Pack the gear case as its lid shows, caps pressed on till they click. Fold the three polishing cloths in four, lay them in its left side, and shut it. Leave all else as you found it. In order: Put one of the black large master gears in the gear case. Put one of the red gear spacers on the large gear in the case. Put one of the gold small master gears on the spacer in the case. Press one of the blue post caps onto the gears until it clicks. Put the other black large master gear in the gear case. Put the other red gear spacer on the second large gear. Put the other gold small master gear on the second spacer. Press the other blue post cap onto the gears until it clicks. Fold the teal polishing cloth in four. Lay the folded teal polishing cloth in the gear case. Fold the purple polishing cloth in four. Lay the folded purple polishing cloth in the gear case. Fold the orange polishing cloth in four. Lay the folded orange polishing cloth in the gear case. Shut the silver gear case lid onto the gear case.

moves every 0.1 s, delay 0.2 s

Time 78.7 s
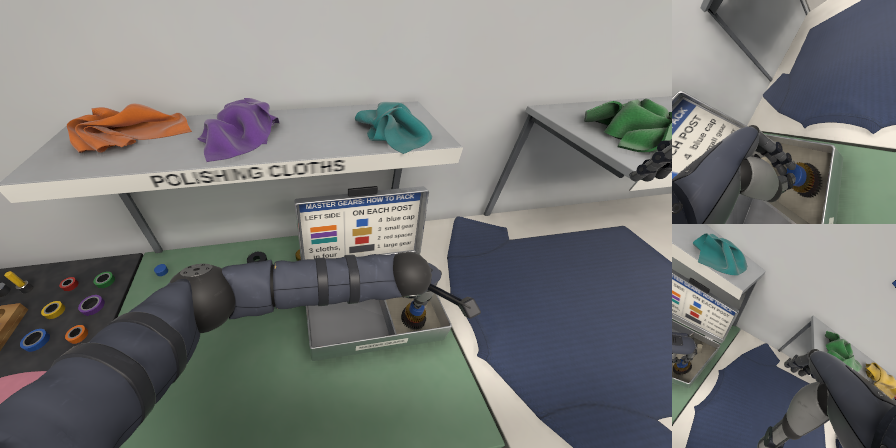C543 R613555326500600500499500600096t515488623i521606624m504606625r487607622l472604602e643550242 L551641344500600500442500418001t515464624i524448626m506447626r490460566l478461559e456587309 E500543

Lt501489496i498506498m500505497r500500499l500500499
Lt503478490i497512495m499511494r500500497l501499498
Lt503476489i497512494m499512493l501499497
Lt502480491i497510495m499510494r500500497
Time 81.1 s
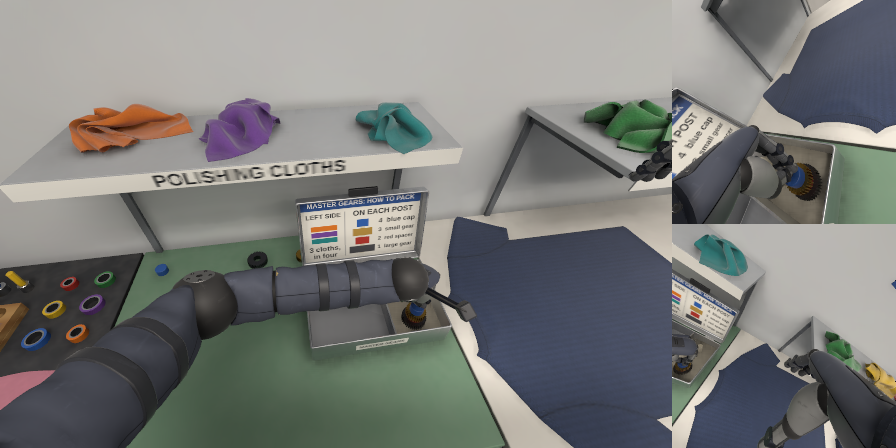C543 R613555327500600500499500600096t515488623i521606624m504606625r487607622l472604602e644550243 L551644345501600502442502418000t517454621i526453624m508453624r490458560l478459554e457589309 E500543

L496517498i494517490m498516489r499499498
L495518498i494517491
L495520497t505470481i495515492m498514491r500499498l500500499
L495521497t503477486i496512494m498511493r500499498l500499498
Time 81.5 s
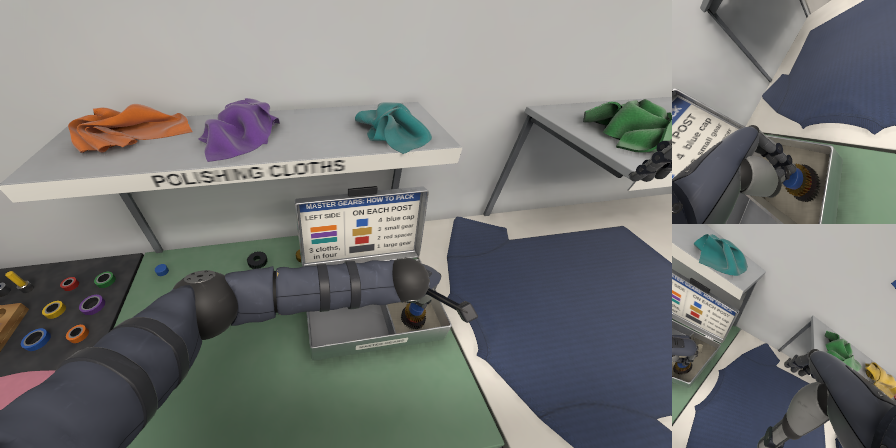C543 R613555327500600500499500600096t515488623i521606624m504606625r487607622l472604602e644550243 L552644345502600502442502419000t515452621i524453624m506453623r490457557l478458552e457589309 E500543

L495522497t502485491i498507497m498507496r500499498
L494524498t500493495i500504499m498503499r500499498l500499498
Lt499501499i502499501m499498502r500499498
Lt499506501i502496502m501495503r500499500l501500500
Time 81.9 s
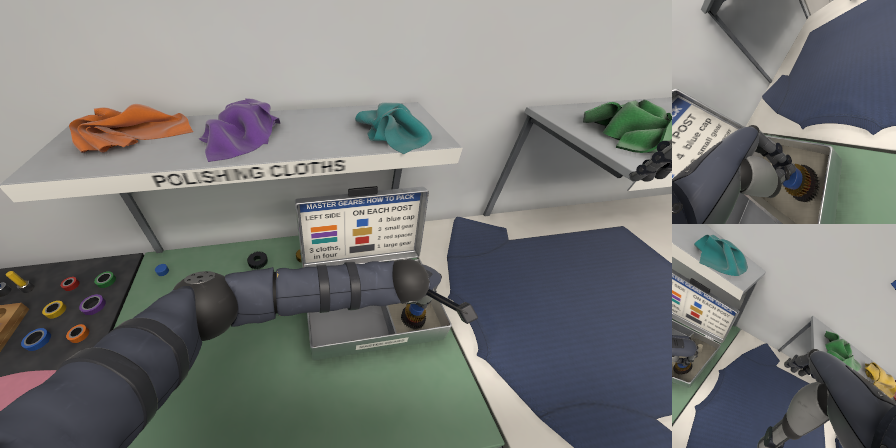C543 R613554327500600500499500600096t515488623i521606624m504606625r487607622l472604602e644550243 L552644345502600502442503419000t515452621i523452624m505453623r490456555l477457550e457590309 E500543

Li502495502r500501503l501502503
Lt498504501i502495502r500502504l501502504
Li503495502r500502504l501502504
L496520497t498503500i503494502r500501503l501501503
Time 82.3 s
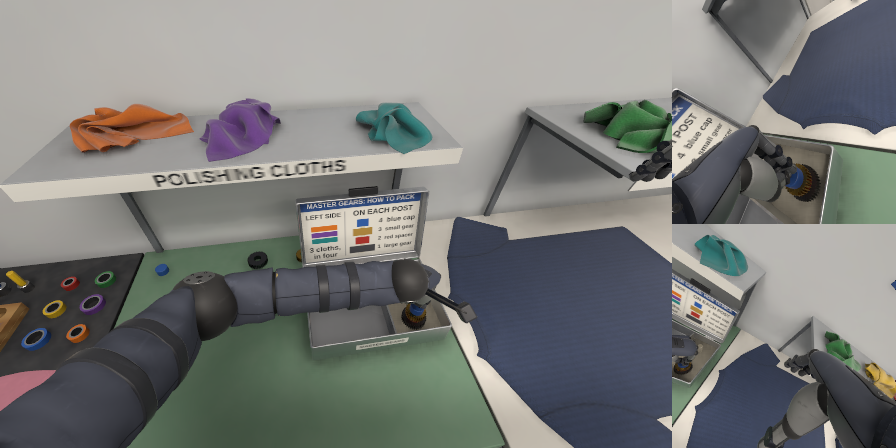C543 R613554327500600500499500600096t515488623i521606624m504606625r487607622l472604602e644550243 L552644345503600502442503419000t514456621i524454624m504453623r490456555l478458550e457590309 E500543

L496516497m499495503
L497511497t498504500r500500502
L497507498
L498502498e500496502
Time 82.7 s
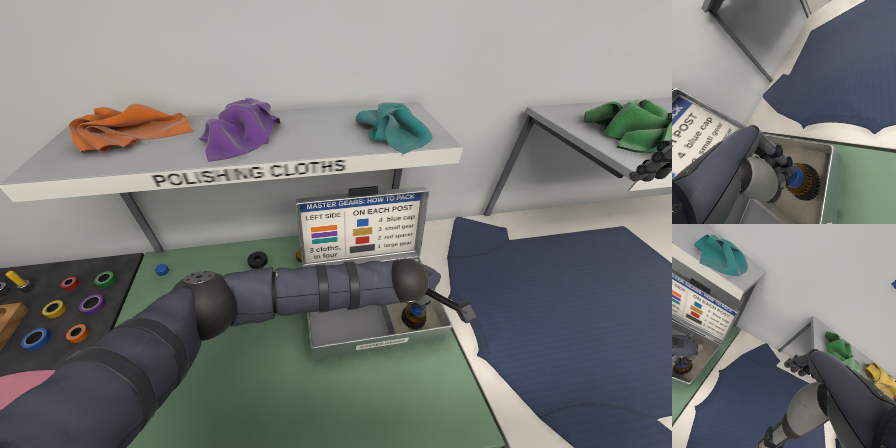C543 R613555327500600500499500600096t515488623i521606624m504606625r487607622l472604602e644550243 L552644345502600502442503418000t514456620i525453625m504453624r490458559l479460554e457590309 E500543

L499498499
L499495500t499496499i500501500m500500501l500500501
L500492501t503479491i496510495m499509494
Lt506466482i493518491m499518488r500500499l500500499
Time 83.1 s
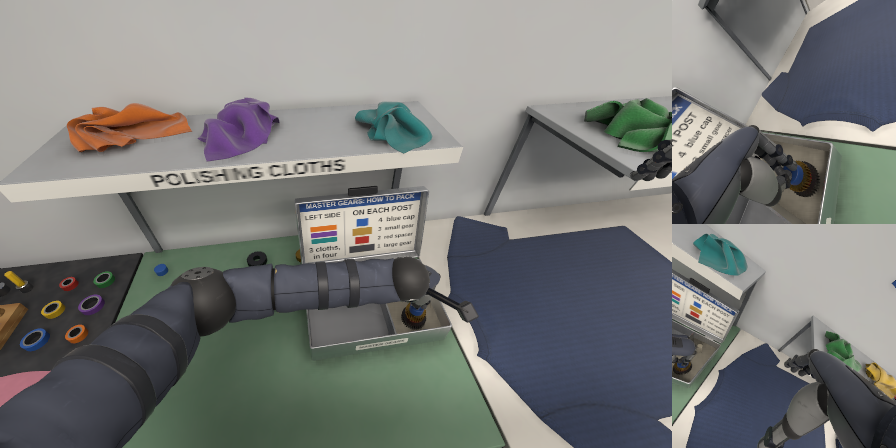C543 R613554326500600500499500600096t515488623i521606624m504606625r487607622l472604602e643549242 L551643344500600500442501418000t513459620i526450626m503450625r490458560l479460554e456588309 E500543

L500498500m501516489r500499497l501499498
Lt502486492i498508496m500509495
Lt500494496i501507498m497505498r500499497l500499498
Lt497498498i500504499m496502500
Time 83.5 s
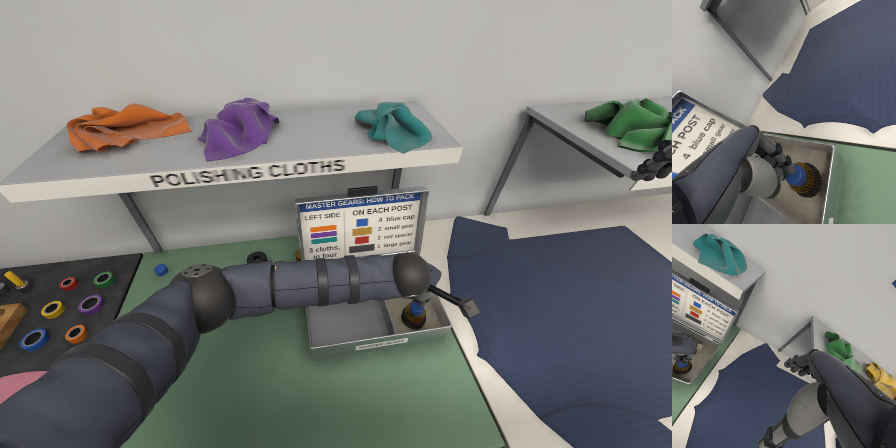C543 R613555326500600500499500600096t515488623i521606624m504606625r487607622l472604602e643549242 L551641344500600500442500418000t515445616i522454624m505454623r490458560l478460554e456587309 E500543

Lt495506500i500498501m497496502r500501500l500501500
Lt497523505i502485504m500482505r499500503l501502503
Lt497535506i504471505m500470506r500501504l501502506
Lt497534505i501473502m500472504r500502507l500501506
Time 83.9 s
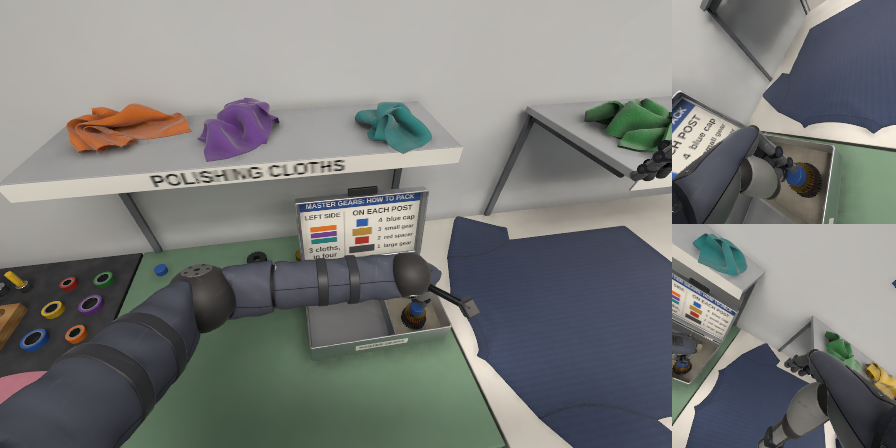C543 R613555326500600500499500600096t515488623i521606624m504606625r487607622l472604602e643549242 L551641344500600500442500418000t514447616i526453625m503455623r490457557l478459552e456587309 E500543

Lt500519502i500484500m501485500r500502506
Li498491499m502495498r500502503l500500502
Lt501502501i498498498r500500502
Lt501500501i497501498m501500499
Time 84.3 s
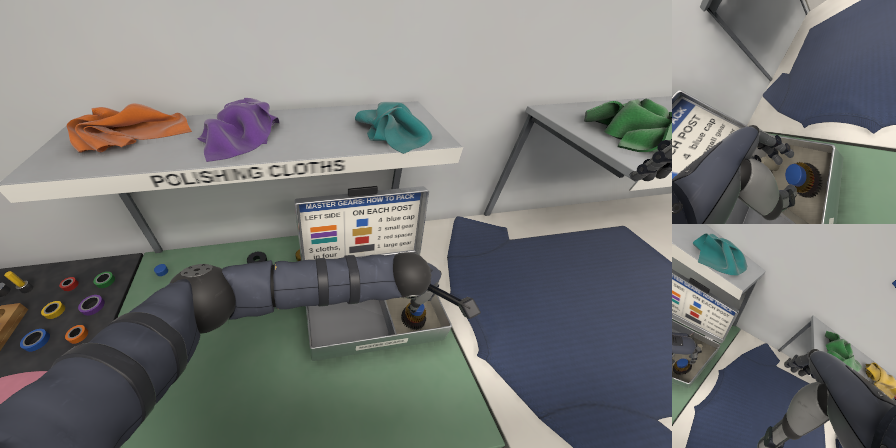C543 R613555326500600500499500600096t515488623i521606624m504606625r487607622l472604602e643549242 L551641344500600500442500418037t512479622i528427629m503426628r490459563l479461558e456587309 E500543

Lt501499501
Lt501499501i499501499m501501499
Lt501499501
hold
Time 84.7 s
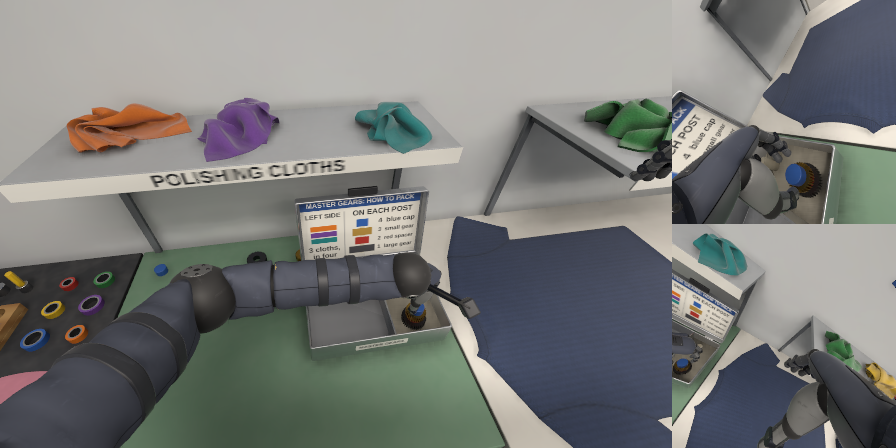C543 R613555326500600500499500600096t515488623i521606624m504606625r487607622l472604602e643549242 L551641344500600500442500418043t513482623i525425626m505425626r490460566l478461559e456587309 E500543

Lt501499501i499501500
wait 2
L500503499
L500507499
L500510499
L500510499
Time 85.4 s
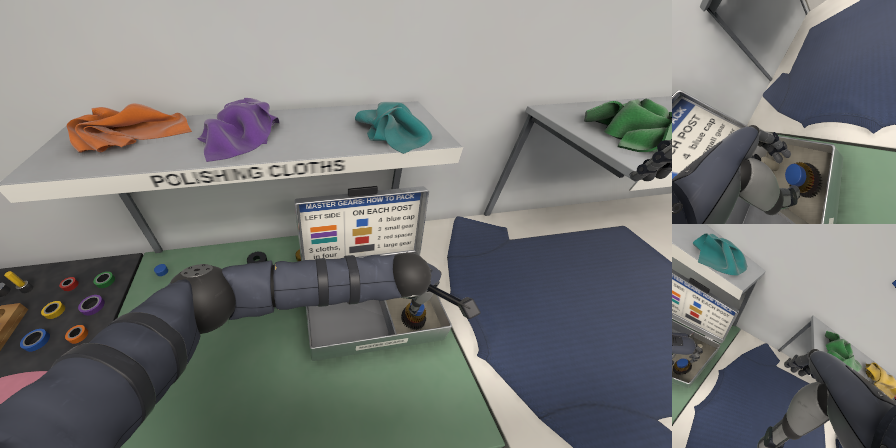C543 R613555326500600500499500600096t515488623i521606624m504606625r487607622l472604602e643550242 L551642344500600500442500418041t514481624i524426626m506425625r490460566l478461559e456587309 E500543

L500508499
L499506500
hold
L500501500
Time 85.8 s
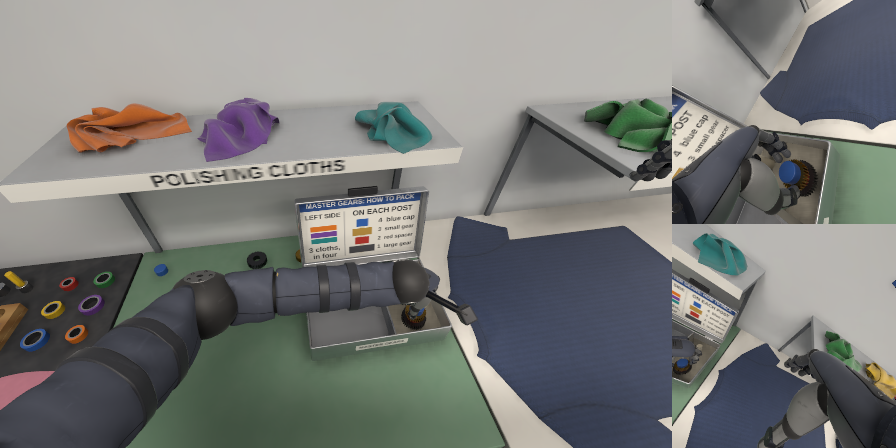C543 R613555326500600500499500600096t515488623i521606624m504606625r487607622l472604602e643550242 L551646343500600500442500418041t514481624i524426626m506425625r490460566l478461559e457590308 E500543

hold
hold
Lt501497500i500505500m500503500
Lt501495500i500506500m500505500
Li500507500
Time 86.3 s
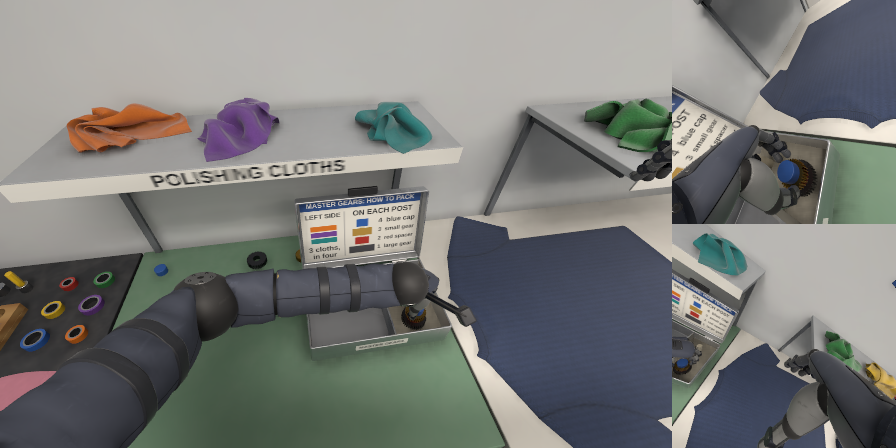C543 R613555326500600500499500600096t515488623i521606624m504606625r487607622l472604602e643550242 L551646343500600500442500418040t514481624i524426626m506425625r490460566l478461559e457590308 E500543

Lt500495500i500507500m500505500
Lt500496500i500507500m500505500
Lt500496500i500501499m501500500
Lt500495500
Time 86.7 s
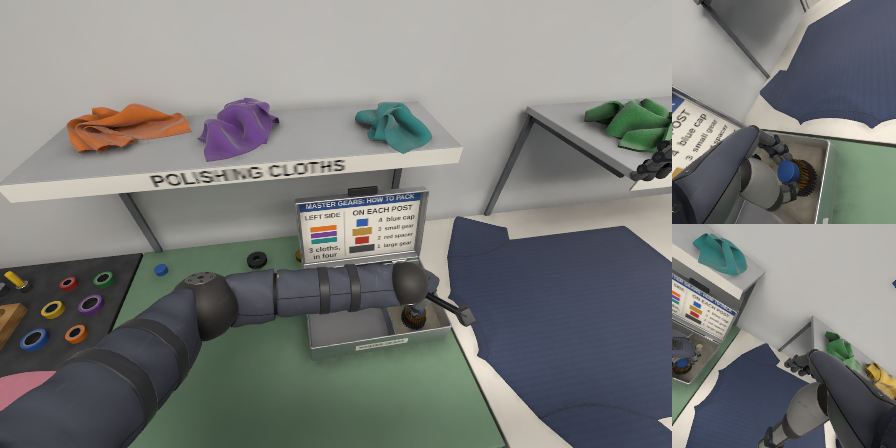C543 R613555326500600500499500600096t515488623i521606624m504606625r487607622l472604602e643550242 L551646343500600500442500418029t515475625i524433626m506430626r490460566l478461559e457590308 E500543

Lt500497499i499506499m500503499r500500499
Lt500498499r500500498l501500499
Lr500500497l501500498
hold
hold
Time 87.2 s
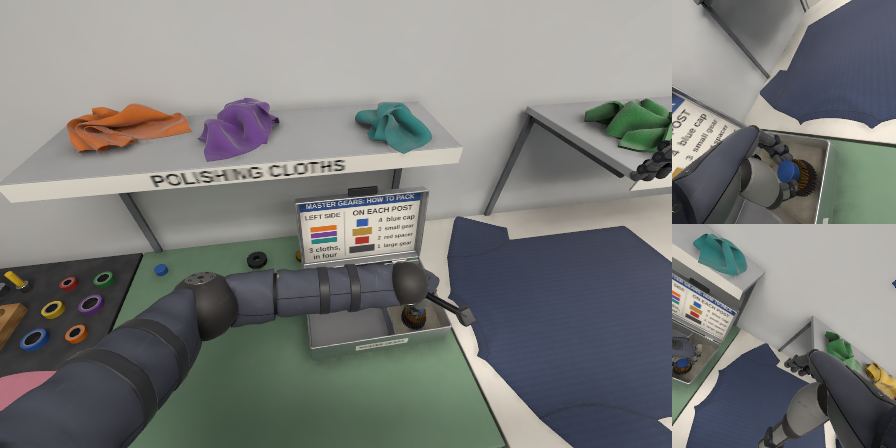C543 R613555326500600500499500600096t515488623i521606624m504606625r487607622l472604602e643550242 L551646343500600500442500418026t515474624i524434626m506431626r490460565l479461559e457590308 E500543

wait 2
L499499499
L499498499
L499497499
L499496499
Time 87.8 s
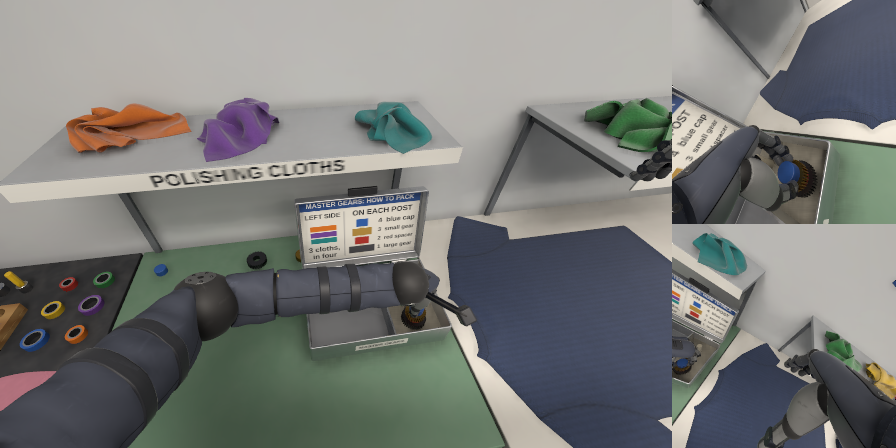C543 R613555326500600500499500600096t515488623i521606624m504606625r487607622l472604602e643550242 L551646343500600500442500418026t515474624i524435627m506431626r490460563l479461557e457590308 E500543

L499496499
hold
hold
hold
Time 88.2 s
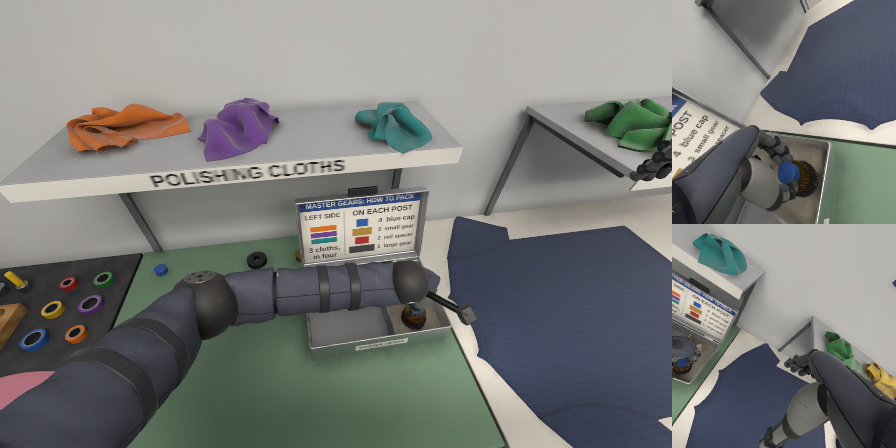C543 R613555326500600500499500600096t515488623i521606624m504606625r487607622l472604602e643550242 L551645343500600500442500418026t515475624i524435626m506432626r490460563l479461557e457589308 E500543

L499498500
hold
L499497500
L499497500
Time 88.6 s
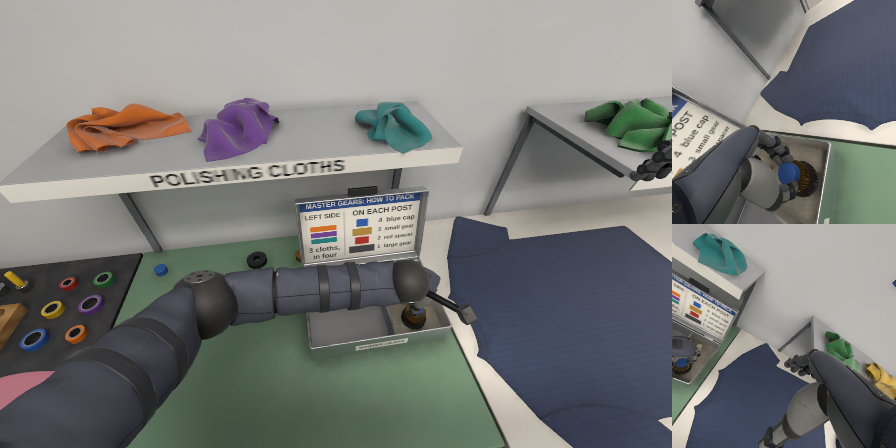C543 R613555326500600500499500600096t515488623i521606624m504606625r487607622l472604602e643550242 L551645343500600500442500418026t515475624i524436626m506432626r490460563l479461557e457589308 E500543

L499498500t501497500i500501500r500499499l500499499
L499498500t500498500i500502499
hold
Lt500498500i500502499m500501500
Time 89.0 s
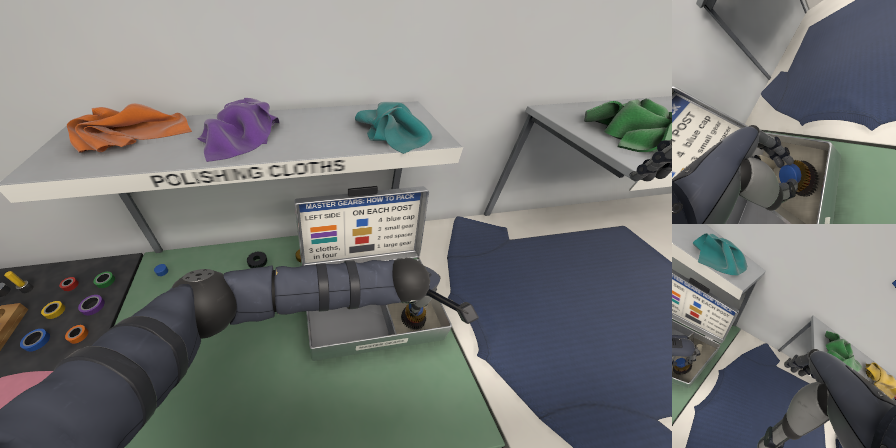C543 R613555326500600500499500600096t515488623i521606624m504606625r487607622l472604602e643550242 L551644343500600500442500418021t515472624i524439626m506434625r490459563l479460557e457589308 E500543

hold
Lt500498500i500502500m500502500r500501504l500501503
Lt500505500i500492500m500497500r500500502l500500502
Lt500512500i500484500m500490500r500500502l500500502
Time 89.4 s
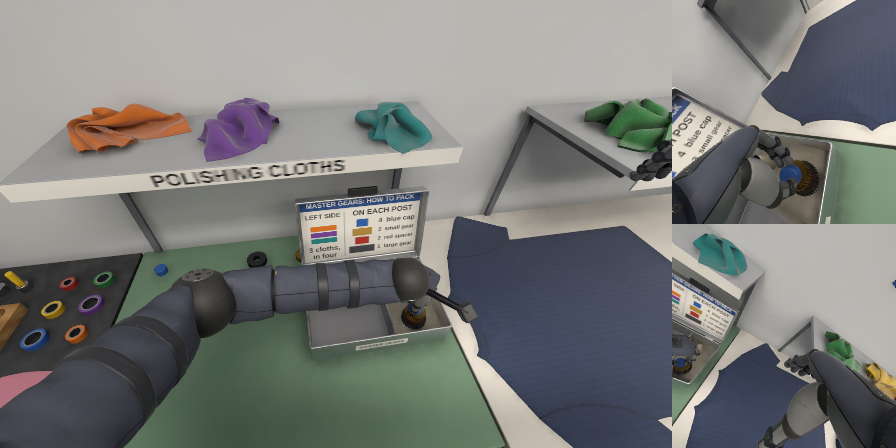C543 R613555326500600500499500600096t515488623i521606624m504606625r487607622l472604602e643550242 L550644343500600500442500418018t515470624i524441625m506435625r490459562l479460556e456589308 E500543

Li500484500r500500501l500500501
Li500491500
hold
hold
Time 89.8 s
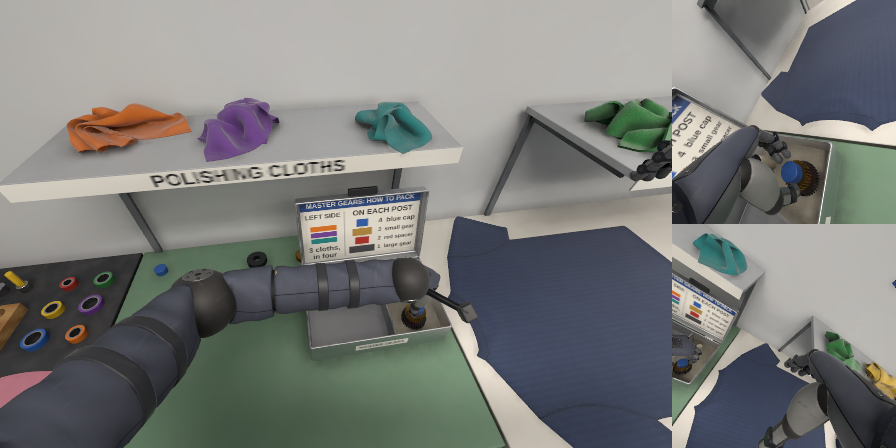C543 R613555326500600500499500600096t515488623i521606624m504606625r487607622l472604602e643550242 L550644343500600500442500418040t515481624i524426625m506426625r490460565l478460559e456589308 E500543

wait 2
L500502500
L500505500
L500506500
L500505501
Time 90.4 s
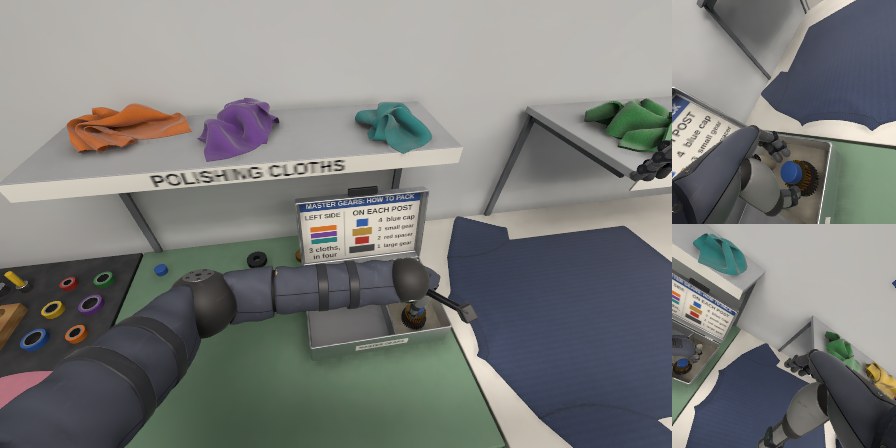C543 R613555326500600500499500600096t515488623i521606624m504606625r487607622l472604602e643550242 L551644343500600500442500418042t515482624i524425625m506425625r490460566l478461559e456589308 E500543

L500505500
L500504500
L500502500
hold
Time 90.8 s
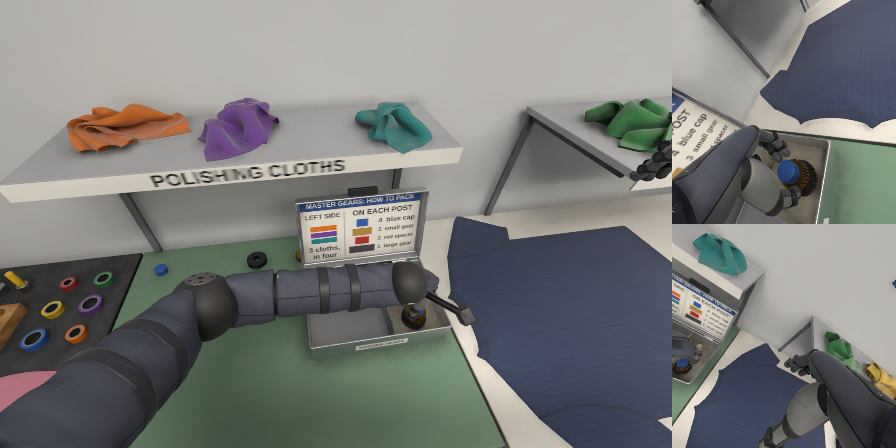C543 R613555326500600500499500600096t515488623i521606624m504606625r487607622l472604602e643550242 L551647343500600500442500418042t515482624i524425625m506425625r490460566l478461559e457590308 E500543

hold
Lt500496500i500503500m500504500
Lt500495500i500504500
Lt500495500m500504500
Lt500496500i500504500m500504500
Lt500497500i500504500m500504500
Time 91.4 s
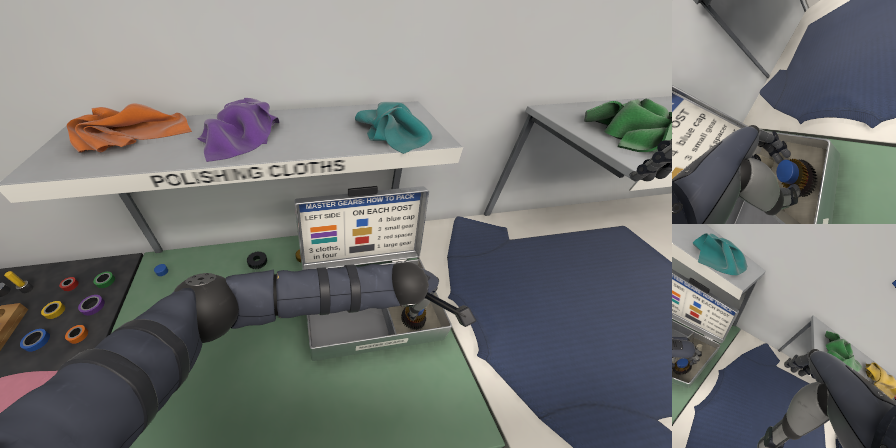C543 R613555326500600500499500600096t515488623i521606624m504606625r487607622l472604602e643550242 L551647344500600500442500418037t515479624i524427625m506428625r490460566l478461559e457590307 E500543

Lt499497500m500504500
Lt499497500i500504500m500499500
Lt500496500
Lt500501500i500504500
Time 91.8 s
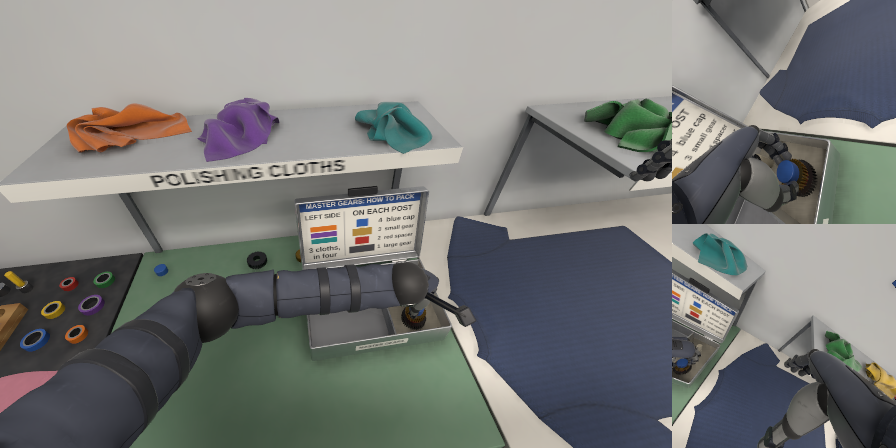C543 R613555326500600500499500600096t515488623i521606624m504606625r487607622l472604602e643550242 L551647344500600500442500418029t515475624i524432625m506432625r490460566l478461559e457590307 E500543

Lt500497500i499500500m500502500
Lt501492498i499503499m500505499r500500498l501500499
Lt501489498m500506499r500500497l501500497
Lt501491498i500504499
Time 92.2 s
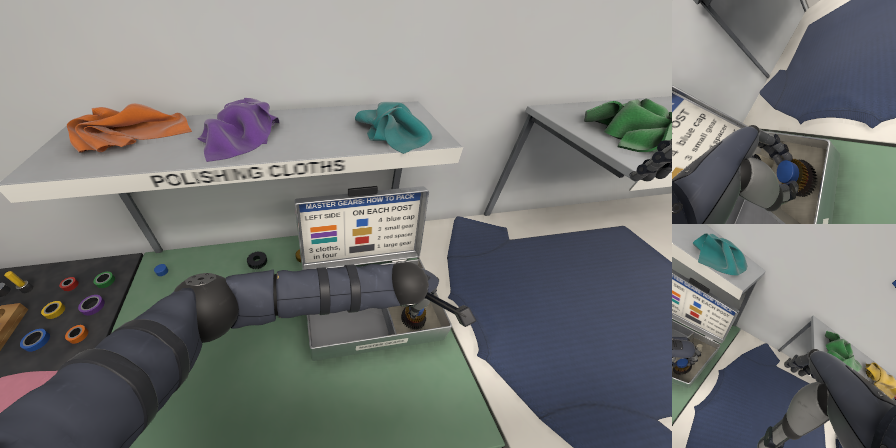C543 R613555326500600500499500600096t515488623i521606624m504606625r487607622l472604602e643550242 L551647344500600500442500418028t515475624i524433625m506430625r490460566l478461559e457590308 E500543

Lt501491498i500505499r500500497l501500497
Lm500505498r500500497
Lt500491498l500500498
Li499504499r500500497l500500498
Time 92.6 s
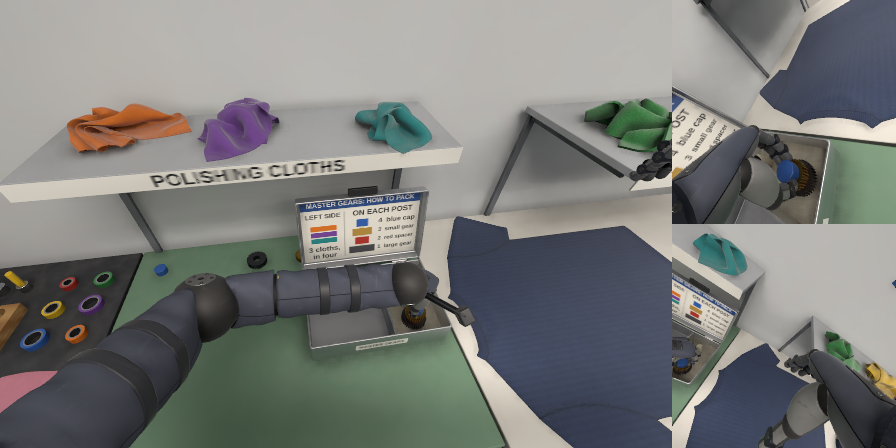C543 R613555326500600500499500600096t515488623i521606624m504606625r487607622l472604602e643550242 L551647344500600500442500418026t515473624i524434625m506432625r490460562l479460556e457590308 E500543

hold
Lr500499497l500499498
L500499500
L500498500
Lr499499499l500499499
hold
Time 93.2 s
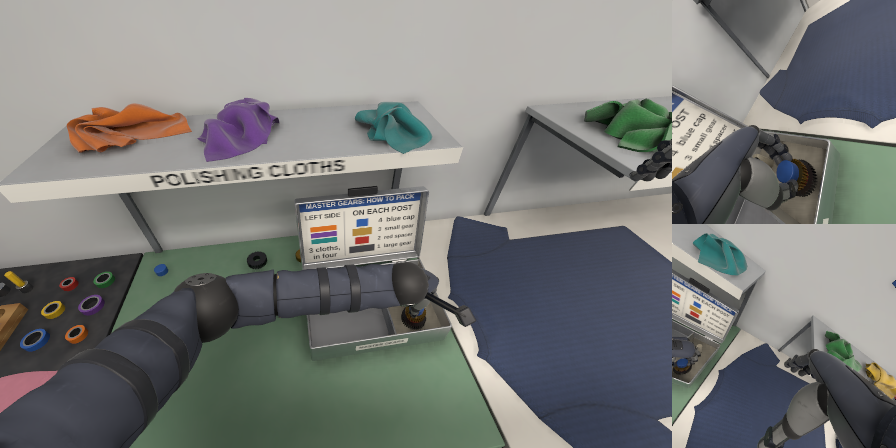C543 R613555326500600500499500600096t515488623i521606624m504606625r487607622l472604602e643550242 L551647344500600500442500418025t515473624i524434625m506432625r491460558l479460553e457590308 E500543

L500498500
Lr500499499l500499499
hold
hold
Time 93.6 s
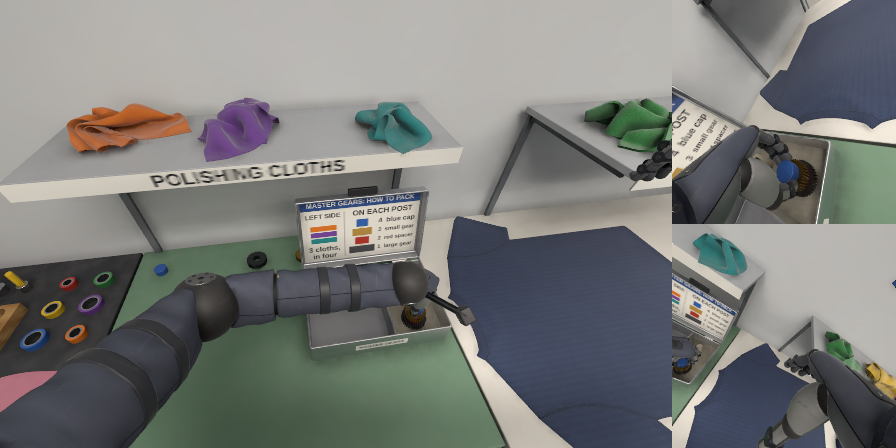C543 R613555326500600500499500600096t515488623i521606624m504606625r487607622l472604602e643550242 L551646344500600500442500418025t515473624i524434625m506432625r490459557l478459552e457590308 E500543

L500496499
L499491499
L499487500e498492505
L499485501e498490505
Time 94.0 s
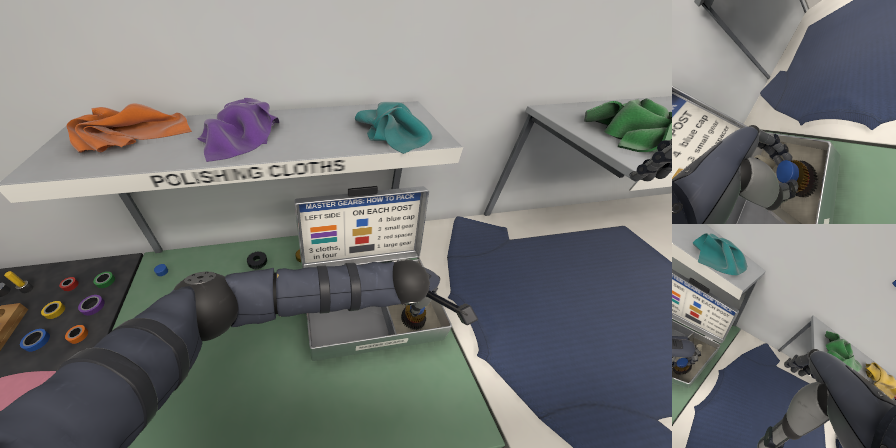C543 R613555326500600500499500600096t515488623i521606624m504606625r487607622l472604602e643550242 L551645343500600500442500418025t515473624i524434625m506432625r490458556l478458551e457590308 E500543

L500485500e499492504
L500486500
L500489500
L500491500
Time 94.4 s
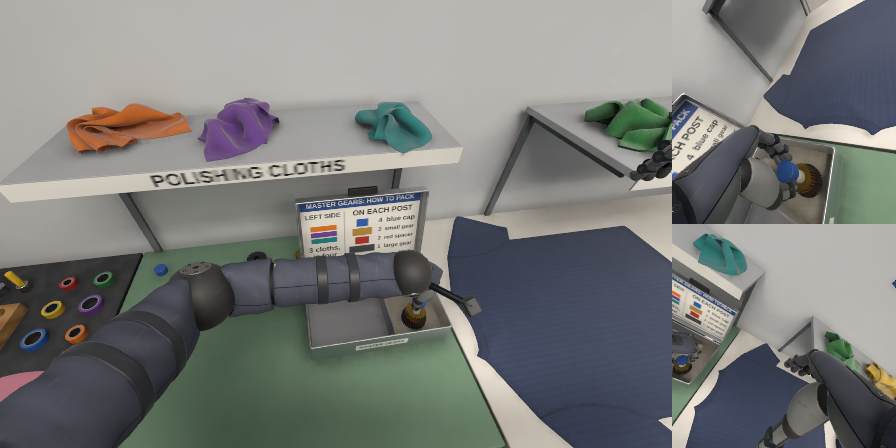C543 R613555326500600500499500600096t515488623i521606624m504606625r487607622l472604602e643549242 L551638343500600500442500418025t515473624i524434625m506432625r490458556l478458551e456586310 E500543

L500495500
hold
hold
L499504500
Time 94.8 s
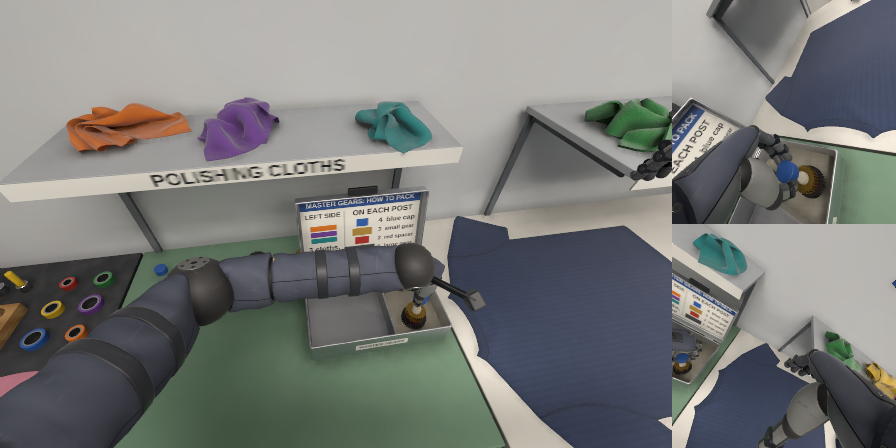C543 R613554326500600500499500600096t515488623i521606624m504606625r487607622l472604602e643549241 L551635344500600500442500418025t515473624i524434625m506432625r490458556l478458551e456585310 E500543

L499508500
L499509500
L500509500
L500510499
L500510499
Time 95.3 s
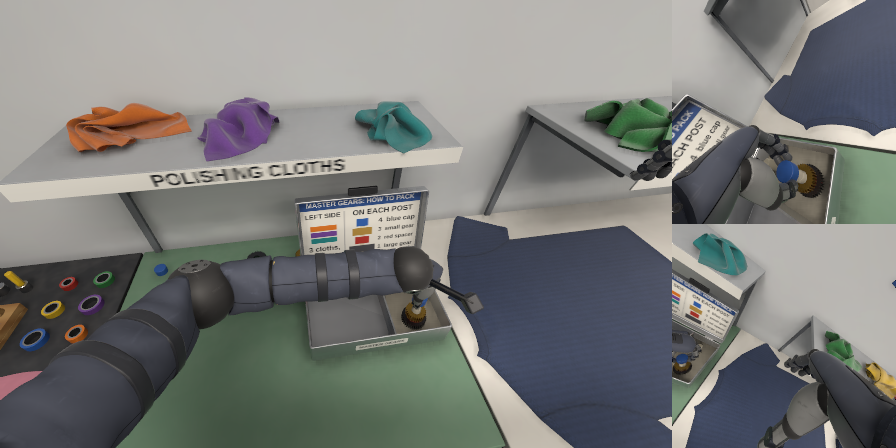C543 R613554326500600500499500600096t515488623i521606624m504606625r487607622l472604602e643549241 L551638344500600500442500418025t515473624i524434625m506432625r490458556l478458551e456586310 E500543

L500509500
L500509500
L500509500
L500508500
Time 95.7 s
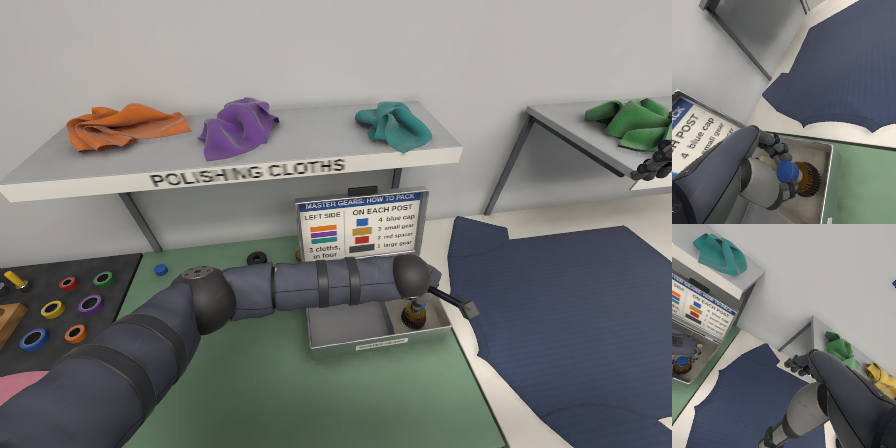C543 R613554326500600500499500600096t515488623i521606624m504606625r487607622l472604602e643549241 L551642343500600500442500418025t515473624i524434625m506432625r490458556l478458551e457588309 E500543

L500506500
L500505500
hold
hold
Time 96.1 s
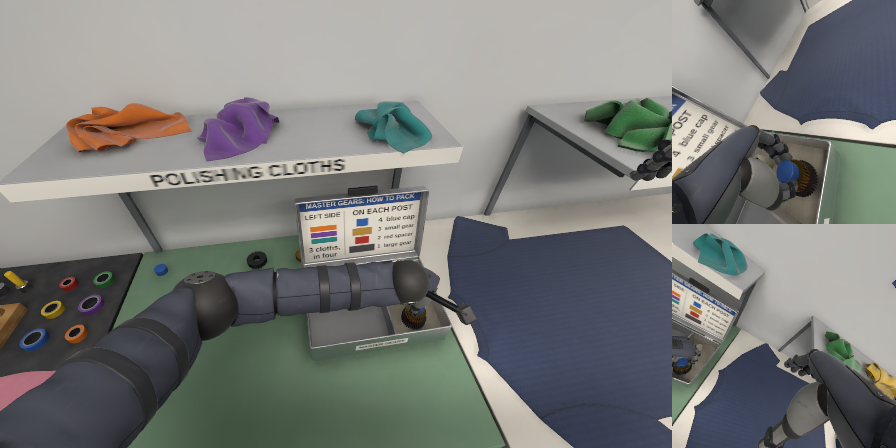C543 R613554326500600500499500600096t515488623i521606624m504606625r487607622l472604602e643549241 L551646344500600500442500418025t515473624i524434625m506432625r490458556l478458551e457590308 E500543

hold
Lt500495499i500502500m500502500
Lt499500500i500501500m500501500
Lt500502500i500499500m500499500
Lt500503500i500497500m500497500
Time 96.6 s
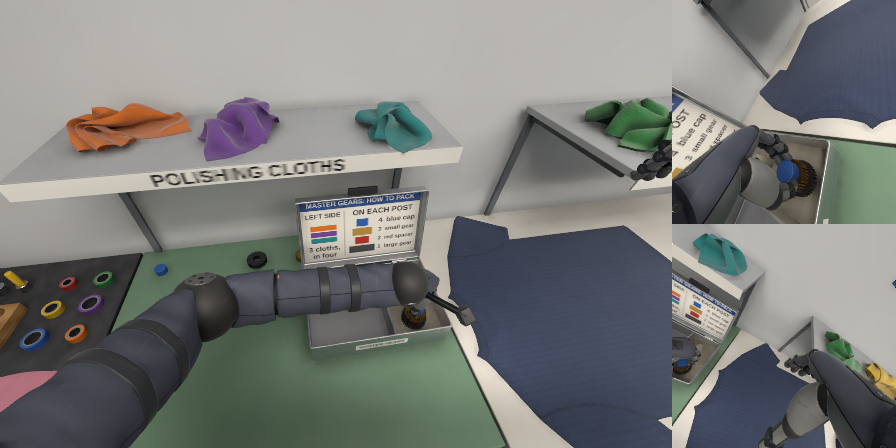C543 R613554326500600500499500600096t515488623i521606624m504606625r487607622l472604602e643549241 L551646344500600500442500418026t515473624i524434625m506432625r490458556l478458551e457590308 E500543

Lt500503500i500496500m500496500
Lt500506500i500493500m500494500r500501502l500501501
Lm500496500r500503503l501502505
Lr500501506l500501503
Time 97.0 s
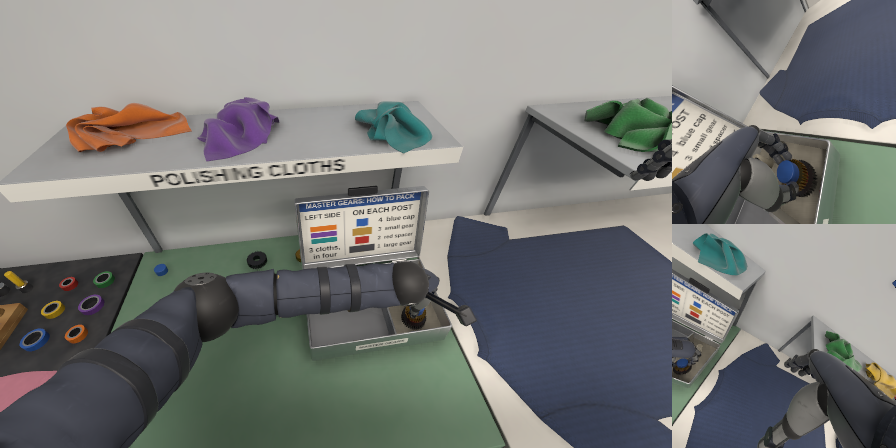C543 R613554326500600500499500600096t515488623i521606624m504606625r487607622l472604602e643549241 L551646344500600500442500418032t515476624i524431625m506429625r490458556l478458551e457590308 E500543

Lr500501504l501502505
Lr500500503l500501504
Lr500500502
Lr500500502
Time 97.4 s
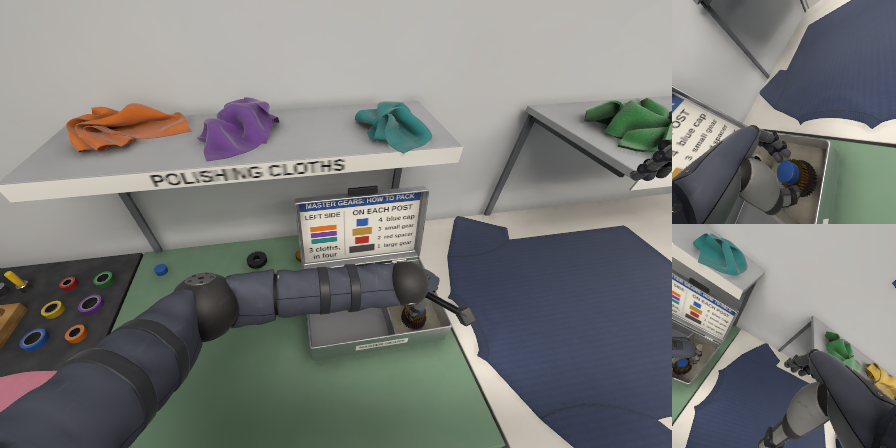C543 R613554326500600500499500600096t515488623i521606624m504606625r487607622l472604602e643549241 L551646344500600500442500418041t515481624i524425625m506425625r490460561l478460555e457590308 E500543

Lr500500502l501500501
Lr500500502
Lr500500502l501500501
L499498500
L499494500
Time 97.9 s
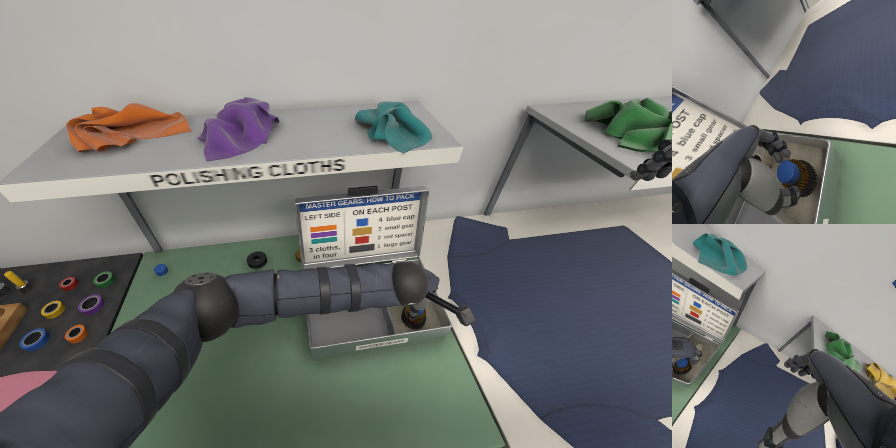C543 R613554326500600500499500600096t515488623i521606624m504606625r487607622l472604602e643549241 L551646344500600500442500418041t515481624i524425625m506425625r490460565l479461559e457590308 E500543

L500491500e499493503
L500490500
L499491500
L499493500
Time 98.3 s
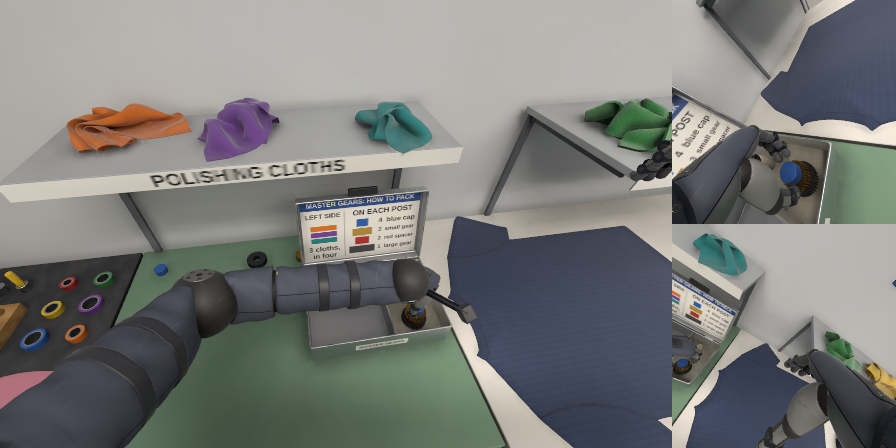C543 R613555326500600500499500600096t515488623i521606624m504606625r487607622l472604602e643549242 L551644343500600500442500418041t515482624i524425625m506425625r490460566l479461559e457589308 E500543

L500495500
L500497500
hold
hold
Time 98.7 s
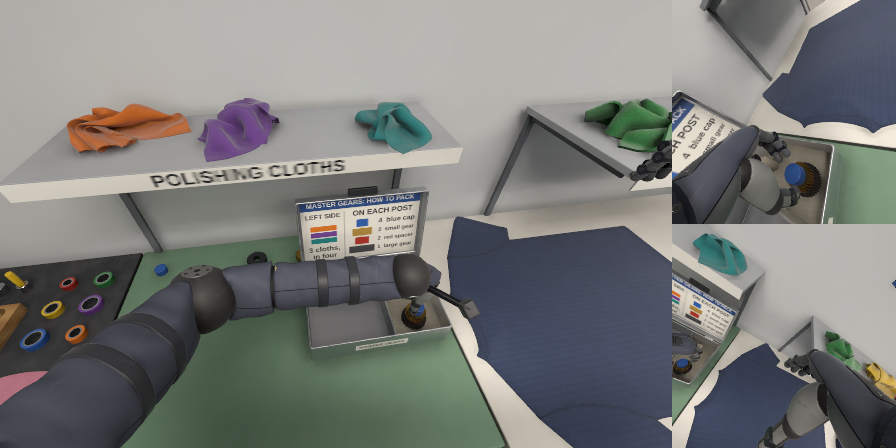C543 R613555326500600500499500600096t515488623i521606624m504606625r487607622l472604602e643550242 L551641344500600500442500418041t515482624i524425625m506425625r490460566l479461559e456587309 E500543

hold
Lt500495500i500505500m500505500
hold
Lt500495500i500505500m500505500
Lt500495500i500505500m500505500
Lt500496500i500505500m500505500
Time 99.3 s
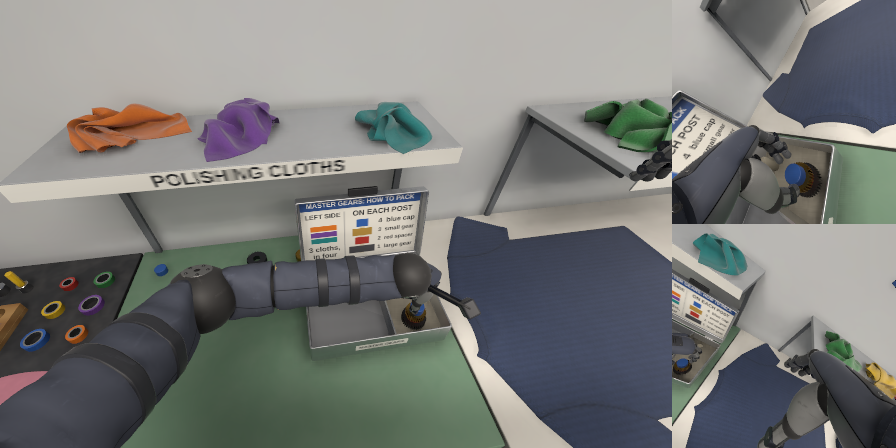C543 R613555326500600500499500600096t515488623i521606624m504606625r487607622l472604602e643550242 L551641344500600500442500418034t515478624i524429625m506429626r490460566l479461559e456587309 E500543

Lt500495500i500505500m500505500
Lt500495500i500505500m500505500
Lt500495500i500505500m500505500
Lt500495500i500505500m500506500
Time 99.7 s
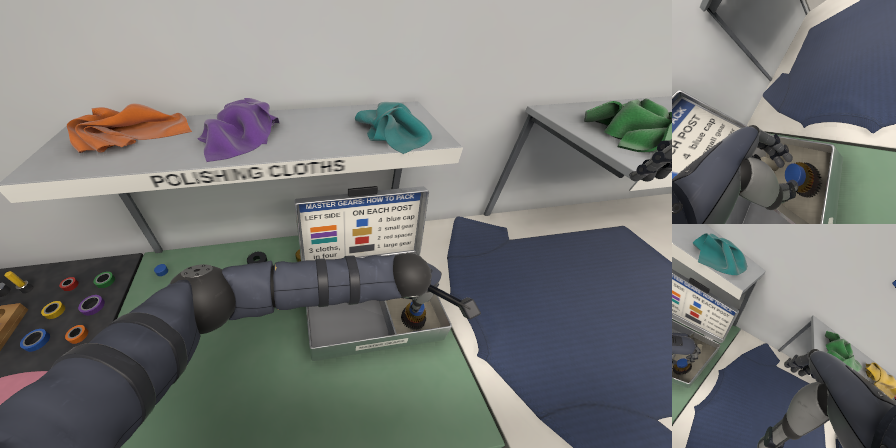C543 R613555326500600500499500600096t515488623i521606624m504606625r487607622l472604602e643550242 L551641344500600500442500418024t515473625i524435625m506434626r490460566l479461559e456587309 E500543

Lt500495500i500505500m500506500
Lt500495500i500505500m500506500
Lt500495500i500505500m500506500
Lt500495500i500505500m500506500
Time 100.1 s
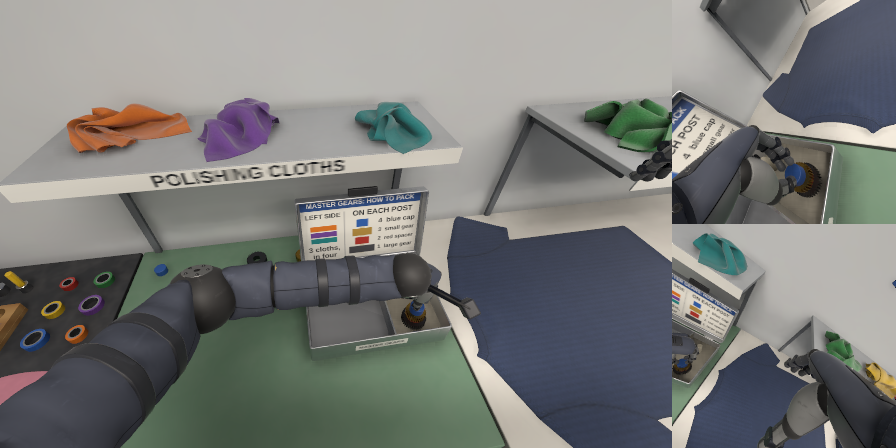C543 R613555326500600500499500600096t515488623i521606624m504606625r487607622l472604602e643550242 L551641344500600500442500418011t515467625i524441625m506441626r490460566l479461559e456587309 E500543

Lt500495500i499506500
Lt500495500
Lt500494498i499504498m500504498
Lt502482493i498509496m499509495r500499498l500500498
